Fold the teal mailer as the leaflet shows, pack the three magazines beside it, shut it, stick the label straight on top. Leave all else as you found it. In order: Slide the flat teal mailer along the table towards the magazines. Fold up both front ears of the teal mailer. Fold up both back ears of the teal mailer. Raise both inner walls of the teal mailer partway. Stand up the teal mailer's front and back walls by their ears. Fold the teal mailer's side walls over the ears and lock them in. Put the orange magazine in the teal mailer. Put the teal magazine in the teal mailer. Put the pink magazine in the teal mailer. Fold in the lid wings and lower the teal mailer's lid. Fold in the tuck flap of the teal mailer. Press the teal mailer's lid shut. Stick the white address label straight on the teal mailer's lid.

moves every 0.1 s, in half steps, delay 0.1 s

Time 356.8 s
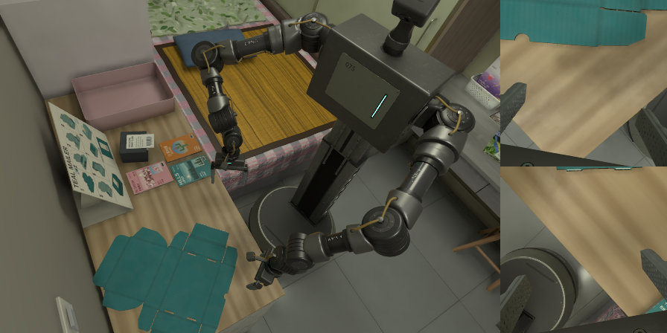C555 R514775420503594467400504502110e486686495 L542782336473596512541500591110e609676332

B540499478
B550499473
L490508497 B556499471
R496502500 B557498470
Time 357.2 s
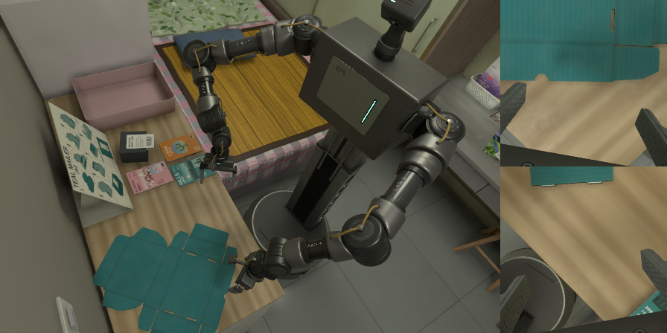C555 R501775417500594467400503508110e476685493 L524782331474596513546501589110e590676324

B554498470
B547499476
B535499484
L506496498 B522500489
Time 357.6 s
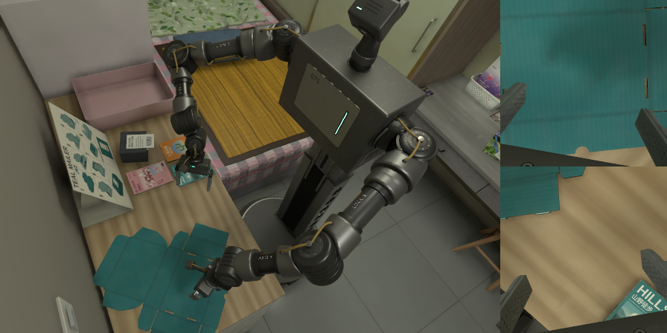C555 R479775413498594467401504516110e462685491 L494783325475596515553500585110e560676313

R508496501
hold
L508494505
hold
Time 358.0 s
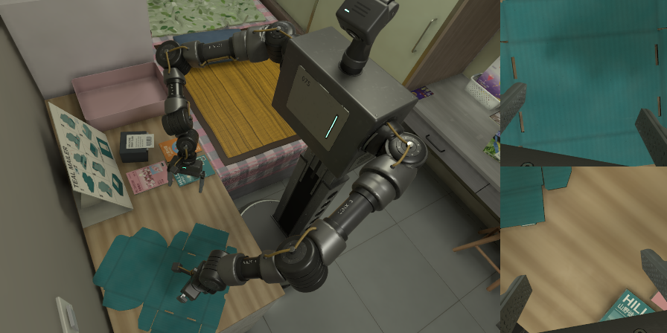C555 R474775412498594467402504518110e458686490 L488783324476596516555500584110e554676310

hold
hold
hold
hold
